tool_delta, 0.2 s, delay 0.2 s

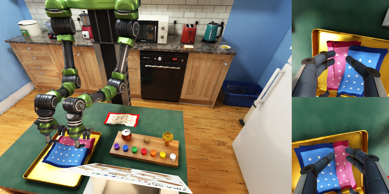R -496 684 482, 2 99 12, 21 -12 97, 25, tips 0 -22 146, 12 21 147, -12 21 147. L -341 683 455, 2 99 12, -9 12 -99, 25, tips 0 22 146, 12 -21 147, -12 -21 146. Base. Camera 1534, 0 63 78, 100 0 0

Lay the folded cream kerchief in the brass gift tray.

R502532467518499500510t500495500i500505500m500505500 L502469466482499500511t500505500i500494500m500494500 B500500500
